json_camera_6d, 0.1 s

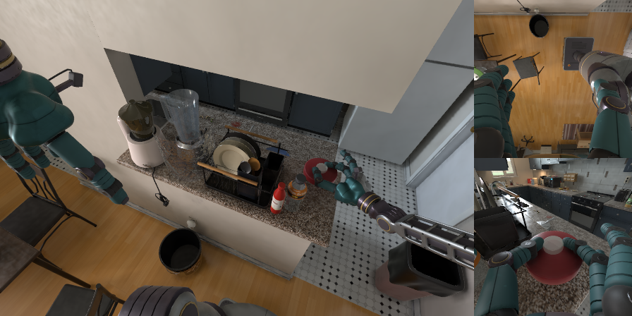R 407 49 1074, -42 -49 76, 90 -32 29, 43, tips 0 -37 231, 37 124 232, 0 35 234, -37 124 232. L -356 38 500, 0 67 74, 91 30 -27, 202, tips 0 120 232, 37 -117 234, 0 -117 234, -37 -117 234. Camera 950, 0 -67 -75
{"right": {"position": [0.407, 0.049, 1.074], "rotation": [-0.105, -0.809, -0.578, 0.902, -0.322, 0.287], "gripper": 0.043, "thumb": [0.000, -0.037, 0.231], "index": [0.037, 0.124, 0.232], "middle": [0.000, 0.035, 0.234], "ring": [-0.037, 0.124, 0.232]}, "left": {"position": [-0.356, 0.038, 0.500], "rotation": [0.410, -0.679, 0.609, 0.912, 0.304, -0.274], "gripper": 0.202, "thumb": [0.000, 0.120, 0.232], "index": [0.037, -0.117, 0.234], "middle": [0.000, -0.117, 0.234], "ring": [-0.037, -0.117, 0.234]}}

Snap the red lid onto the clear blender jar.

{"right": {"position": [0.398, 0.012, 1.050], "rotation": [-0.106, -0.810, -0.577, 0.902, -0.323, 0.288], "gripper": 0.029, "thumb": [0.000, -0.020, 0.226], "index": [0.037, 0.124, 0.232], "middle": [0.000, 0.008, 0.224], "ring": [-0.037, 0.124, 0.232]}, "left": {"position": [-0.356, 0.038, 0.500], "rotation": [0.410, -0.680, 0.608, 0.912, 0.304, -0.274], "gripper": 0.202, "thumb": [0.000, 0.120, 0.232], "index": [0.037, -0.117, 0.234], "middle": [0.000, -0.117, 0.234], "ring": [-0.037, -0.117, 0.234]}}
